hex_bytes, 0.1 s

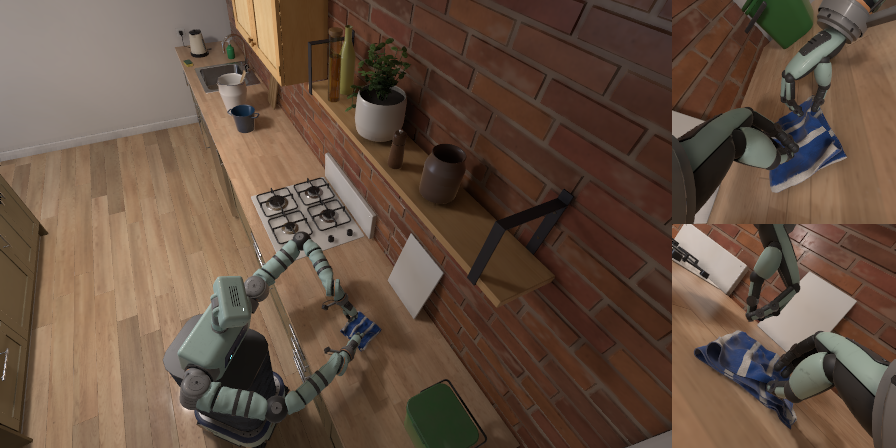R 151 1557 748, 26 83 50, 59 -55 59, 15, tips 13 26 105, 18 53 105, 3 53 105. L 114 1521 826, 0 100 0, -89 0 45, 0, tips 11 -40 102, 20 -41 104, 2 -42 106. Camera 1590, 2 73 68, 100 -3 0

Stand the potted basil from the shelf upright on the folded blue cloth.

8057F17CC800800800D2A800800800800800800800800800800800800800800800FFF800800800800800800800800800
